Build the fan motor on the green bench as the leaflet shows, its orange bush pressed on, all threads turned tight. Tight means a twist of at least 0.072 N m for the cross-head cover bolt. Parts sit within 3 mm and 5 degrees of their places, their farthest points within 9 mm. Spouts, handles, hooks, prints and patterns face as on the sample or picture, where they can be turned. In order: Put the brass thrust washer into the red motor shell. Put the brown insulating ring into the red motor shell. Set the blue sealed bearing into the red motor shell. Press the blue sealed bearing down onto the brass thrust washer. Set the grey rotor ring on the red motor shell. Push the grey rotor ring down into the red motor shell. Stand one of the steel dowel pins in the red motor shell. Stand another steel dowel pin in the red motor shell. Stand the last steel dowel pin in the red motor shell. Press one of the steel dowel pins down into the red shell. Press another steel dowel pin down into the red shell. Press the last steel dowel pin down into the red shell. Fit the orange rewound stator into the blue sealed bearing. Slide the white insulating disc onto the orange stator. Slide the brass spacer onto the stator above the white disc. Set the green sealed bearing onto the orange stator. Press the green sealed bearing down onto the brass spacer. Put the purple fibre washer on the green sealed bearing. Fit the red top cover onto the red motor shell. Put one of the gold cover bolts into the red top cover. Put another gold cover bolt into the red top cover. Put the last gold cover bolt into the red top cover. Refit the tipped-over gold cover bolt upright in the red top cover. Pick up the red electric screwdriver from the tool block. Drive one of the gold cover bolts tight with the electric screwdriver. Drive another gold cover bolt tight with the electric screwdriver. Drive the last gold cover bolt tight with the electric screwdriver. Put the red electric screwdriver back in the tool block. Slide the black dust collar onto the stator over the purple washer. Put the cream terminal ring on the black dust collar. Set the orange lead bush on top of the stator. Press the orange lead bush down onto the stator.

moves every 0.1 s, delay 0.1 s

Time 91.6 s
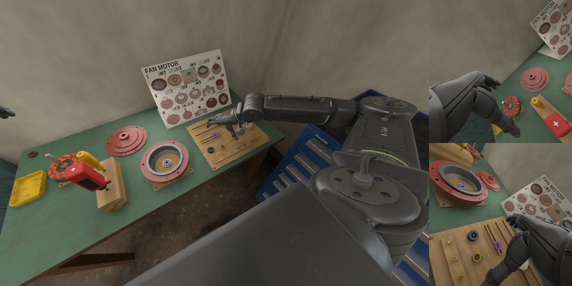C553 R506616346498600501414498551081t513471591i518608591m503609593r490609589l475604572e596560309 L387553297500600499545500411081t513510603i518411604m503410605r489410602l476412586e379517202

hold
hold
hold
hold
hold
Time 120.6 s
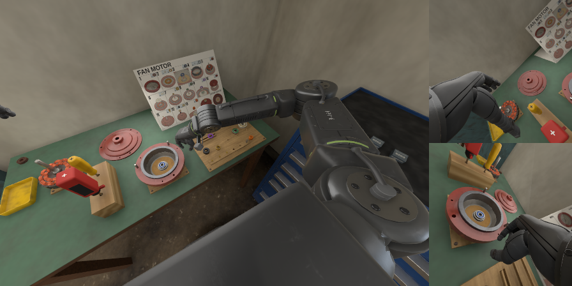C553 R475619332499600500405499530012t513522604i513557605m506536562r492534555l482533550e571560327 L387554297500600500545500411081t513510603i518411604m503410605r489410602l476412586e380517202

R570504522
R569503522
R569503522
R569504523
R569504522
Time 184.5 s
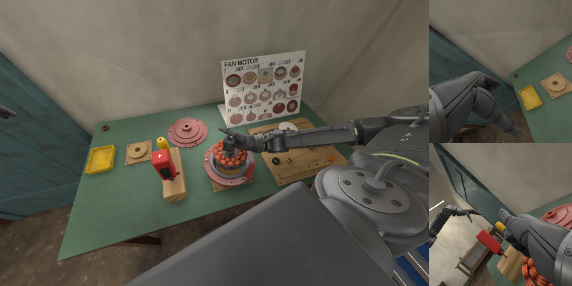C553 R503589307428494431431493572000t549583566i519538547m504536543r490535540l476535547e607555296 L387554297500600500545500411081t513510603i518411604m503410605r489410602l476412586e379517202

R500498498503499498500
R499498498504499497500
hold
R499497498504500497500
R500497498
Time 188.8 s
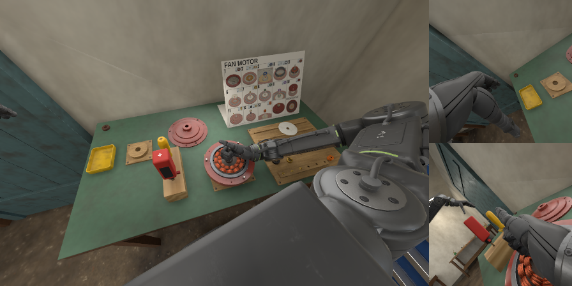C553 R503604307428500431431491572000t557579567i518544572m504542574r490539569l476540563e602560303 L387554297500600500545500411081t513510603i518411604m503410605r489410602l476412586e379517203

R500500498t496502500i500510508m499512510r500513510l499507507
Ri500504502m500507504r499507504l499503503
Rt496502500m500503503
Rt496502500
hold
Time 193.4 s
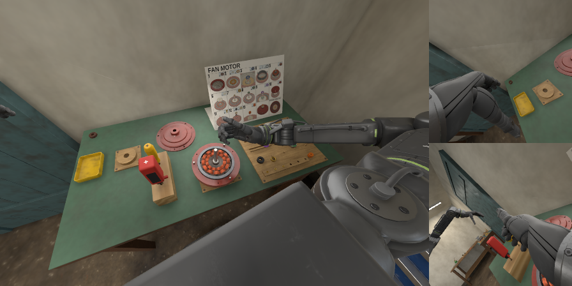C553 R506579307428497430431492572000t554580567i519555580m504556585r489553581l474547570e618552286 L388554297500600500545500411081t513510603i518411604m503410605r489410602l476412586e384516204

B460462445
B465466451
B473473461
B482483474
R496500500 B492493489
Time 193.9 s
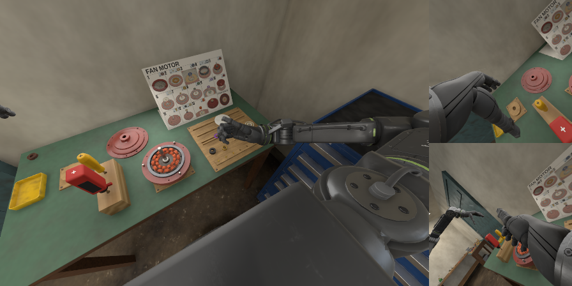C553 R504579308428497431431492572000t554580567i519555580m504556585r489553581l474547570e611553290 L386553297499600500545500411081t513510603i518411604m503410605r489410602l476412586e378517204

hold
hold
hold
hold
hold
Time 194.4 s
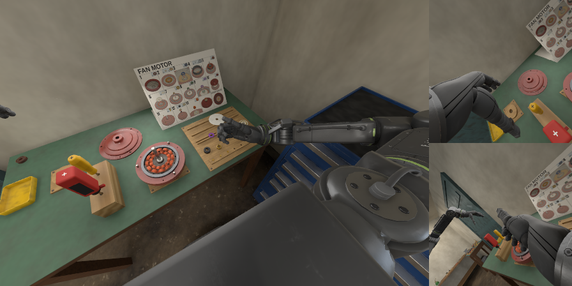C553 R505580307428497431431492572000t554580567i519555580m504556585r489553581l474547570e612552290 L387554297500600499545499411081t513510603i518411604m503410605r489410602l476412586e380517203

hold
hold
hold
R499500501
R496502506503503498500
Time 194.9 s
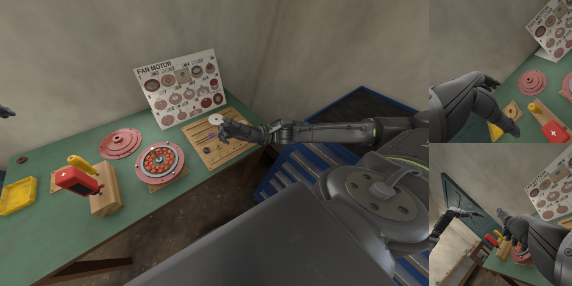C553 R505580307428497431431492572000t554580567i519555580m504556585r489553581l474547570e611552290 L387554297500600500545500411081t513510603i518411604m503410605r489410602l476412586e380517203

R489506518508507496500
R479512534515512492500
R470517551522517486500
R463521565527520481500
R460523575531522475500
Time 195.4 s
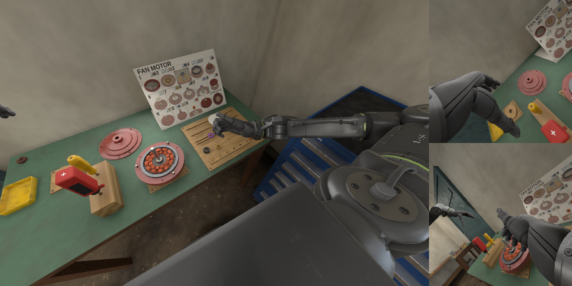C553 R497585320420517442440486579000t554580567i519555580m504556585r489553581l474547570e606554299 L387554297500600500545500411081t513510603i518411604m503410605r489410602l476412586e379517203

R459524580534522469500
R461521579534520463500e456500546
R465517573532516458500e452496545
R470513561528510454500e448496542
R476509545522504453500e447497537
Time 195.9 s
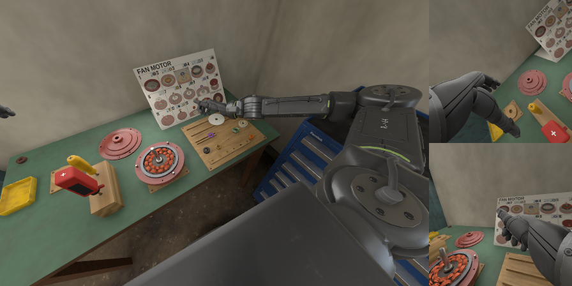C553 R482596353431571483452473583000t554580567i519555580m504556585r489553581l474547570e589554317 L387554297500600500545500411081t513510603i518411604m503410605r489410602l476412586e380517202

R482504529517499454500e448494532
R487499515512495457500e452492526
R491496504507493462500e456491521
R494493498504492469500e464494515
R496494496502493478500
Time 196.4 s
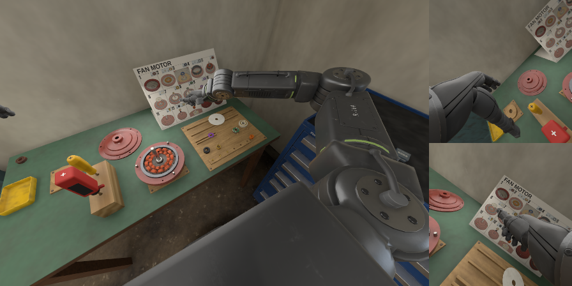C553 R477598364488599500436493576000t554580567i519555580m504556585r489553581l474547570e571551328 L387554297500600500545500411081t513510603i518411604m503410605r489410602l476412586e380517202

R498496496501495487500
hold
hold
R501499499
hold
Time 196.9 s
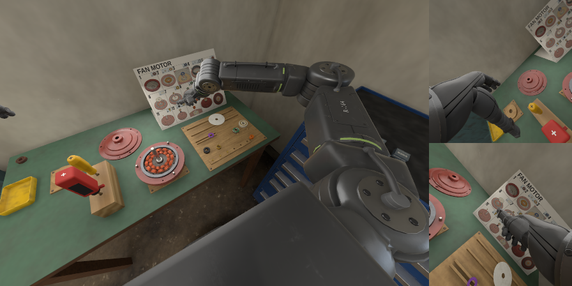C553 R476597363500600500432500573000t554580567i519555580m504556585r489553581l474547570e567550329 L387554297500600500545500411081t513510603i518411604m503410605r489410602l476412586e380517202

hold
Rt502499501i500502502
Rt514481510i500511510m500506504r500502502
Rt513450524i500531516m500519509r500513510l501506507
Rt491422530i499544510m499536511r500529515l501524515
Rt454410517i499541500m499542503r500547508l500544510
Rt447432501i499527493m499532497r501544497l500549494
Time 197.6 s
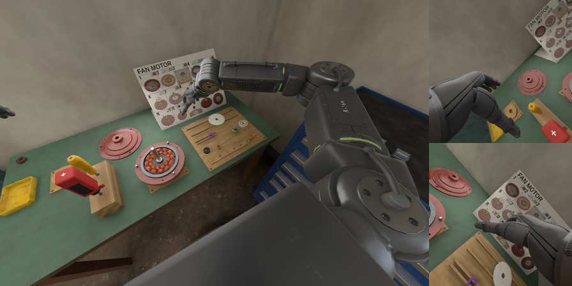C553 R476597363500600500432500573073t553508600i518597595m504590597r489581596l475570585e567550329 L387554297500600500545500411081t513510603i518411604m503410605r489410602l476412586e380517202

Rt461460489m500521493r501524495l499535485
Rt483484490i500505497m500510496r500513493l500515488
Rr500506497l500505494
Rt499498499
R502501501t499505506i500495504m500496504r500496504l502496505
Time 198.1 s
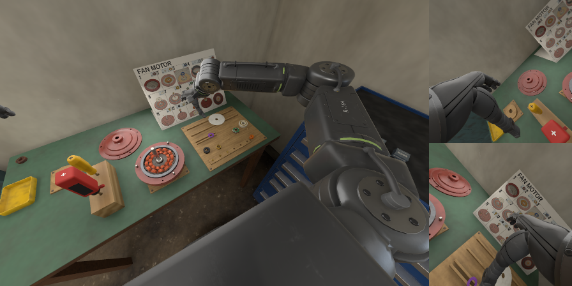C553 R476597363500600500432500573081t513469590i518610590m503610591r490611588l474604571e567550329 L387554297500600500545500411081t513510603i518411604m503410605r489410602l476412586e380517202

R506506505t499512508i500490508m500490508r500489509l502491509
R511513512500501500500i500488509m500488509r500488509l501493507
R516520519t500510505m500492506r500495504l500498502
R521527526501501501500t500515506i500499500m500501498r500499501
R526533531502501501500t500501501i500503498m500502498r500498501l500499500
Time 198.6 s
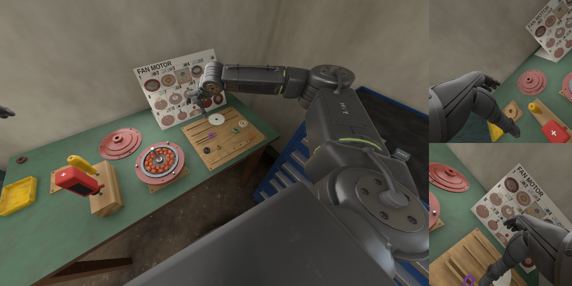C553 R481603369500600500432500574081t513483600i518598599m503600599r490600597l476596580e569553328 L387554297500600500545500411081t513510603i518411604m503410605r489410602l476412586e380517202

R529537535502501502500t500494497i500498502m500497502r500496502
R530539537502502501500t500494497m500496503
R530539536502502501500t500499500m500496503
R528537533502502501500t500515505i500491503m500496501
R524534529t500499500i500499500m500500501
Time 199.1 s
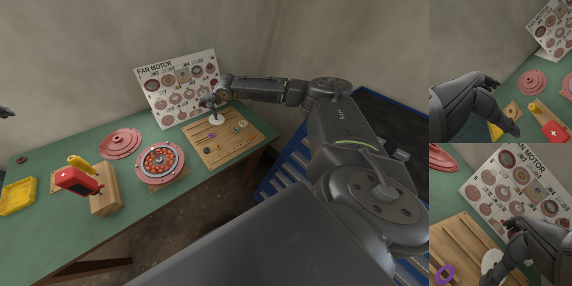C553 R492619384498600502434497575081t513484600i517595601m503597601r490597598l477592583e571559327 L387554297500600500545500411081t513510603i518411604m503410605r489410602l476412586e380517202

R520531524502501501500t500504501i500497501m500498501
R515526519t500494498i500504499m500501501l499503498
R511522512i500502499e494506501
R507516507t500497499
R504510503
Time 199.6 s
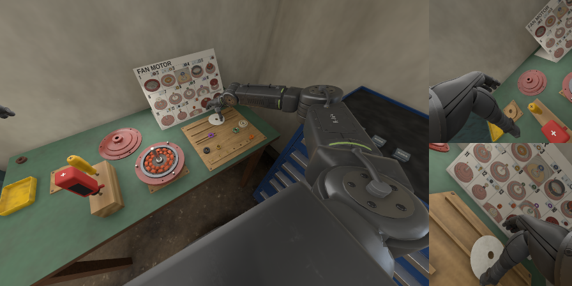C553 R498630392497600504434495575081t512483600i518595600m503597602r490596598l476594581e569563327 L387554297500600500545500411081t513510603i518411604m503410605r489410602l476412586e380517202

hold
hold
hold
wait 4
R501504499
R502509499500500501500
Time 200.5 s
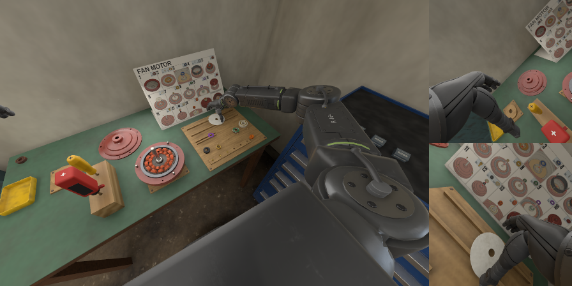C553 R499631392497600504435495575081t512483600i518596600m503597602r490596598l476595581e569564327 L387553297500600500545500411081t513510603i518411604m503410605r489410602l476412586e380517202

R502513500
R502513500
R501511499
R501509499
hold
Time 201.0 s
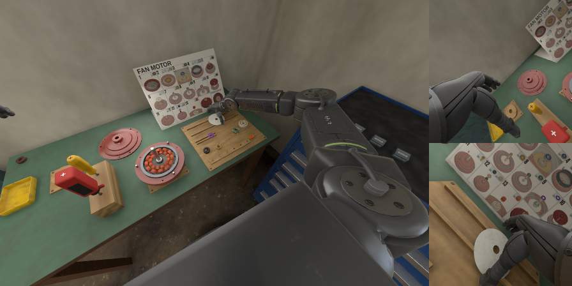C553 R499636392496600504435495575081t512483600i518596600m503597602r490596598l476595581e568566327 L387553297500600500545500411081t513510603i518411604m503410605r489410602l476412586e380517202

hold
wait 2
Ri501496502m500496501
hold
Ri501496502m500496501
Ri500496502m500496501
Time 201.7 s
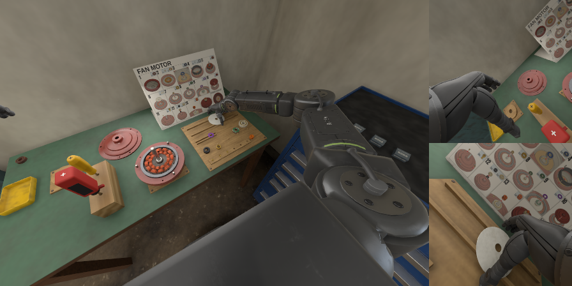C553 R499637392496600504435495575081t513483600i518592602m503594603r490596598l476595581e568567327 L387553297500600500545500411081t513510603i518411604m503410605r489410602l476412586e380517202

Ri500496502m500496501
Ri500496501m500496501
Ri500496501m500496501
Ri500496501m500496501
Ri500496501m500495501
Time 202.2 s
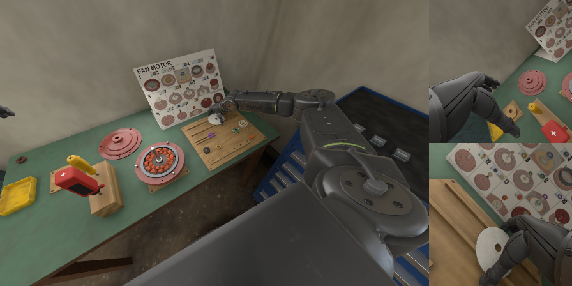C553 R499637392496600504435495575081t512483600i518586604m503587604r490596598l476595581e568567327 L387553297500600500545500411081t513510603i518411604m503410605r489410602l476412586e380517202

Ri500496501m500495501
Ri500496501m500495500
Ri500496501m500495500
Ri500496501m500495500
Ri500496501m499496500
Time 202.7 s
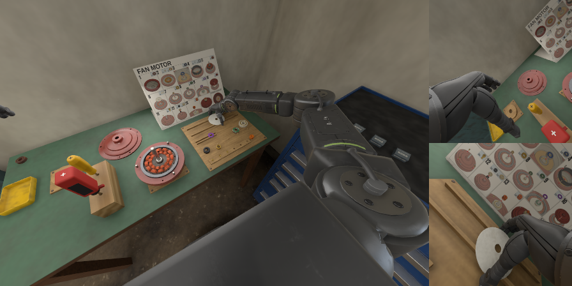C553 R499637392496600504435495575081t512482599i518581605m504582605r490596598l476595581e568567327 L387553297500600500545500411081t513510603i518411604m503410605r489410602l476412586e380517202

R501495499i499496501m499496500
R501486499m499495500
R498475495
R492465489t500502501
R483462479i500498500m500498500
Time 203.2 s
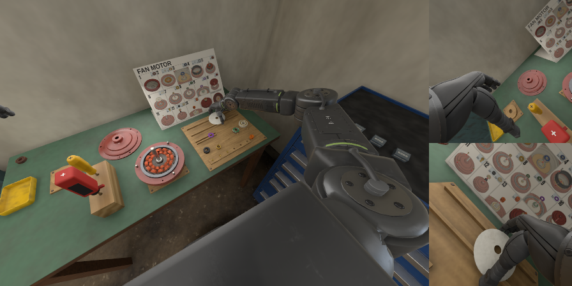C553 R499632392496600504435495576081t513481599i517579606m502579605r490596598l476595581e570564326 L387553297500600500545500411081t513510603i518411604m503410605r489410602l476412586e380517202

R472464467
R465470457500499500500
R460474452e493491504
R459476450500499500500
R458477449500499500500
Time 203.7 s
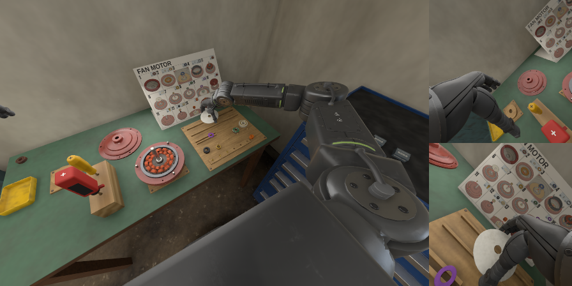C553 R486619377496600504434495575081t513481599i517579606m502579605r490596598l476595581e570560327 L387553297500600500545500411081t513510603i518411604m503410605r489410602l476412586e380517202

R458478448
R458478449500499500500
R458477449e470495509
R459478450500499500500e466493509
R460479451
